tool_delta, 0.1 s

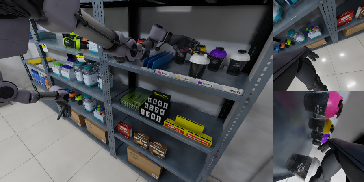R 300 162 707, 48 44 -76, 84 0 54, 96, tips 15 -11 123, 26 103 125, 5 105 125, -16 105 122, -40 101 104. L -537 671 731, -19 87 -46, -16 -49 -86, 96, tips 15 12 123, 26 -105 124, 5 -106 125, -16 -106 122, -40 -102 103. Base. Camera 1529, 2 50 87, 100 -3 0

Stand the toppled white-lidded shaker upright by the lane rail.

R501500503t500500500i500501500m500500500r500500500l500500501 L500500500 B500500500
